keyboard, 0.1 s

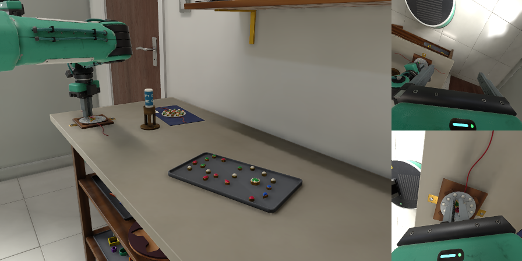R -412 342 1221, 0 100 0, 46 0 89, 11. L -664 62 1260, 0 100 0, -74 0 67, 110. Base. Camera 1174, 0 32 95, 100 0 0

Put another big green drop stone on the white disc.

R> f2 x2
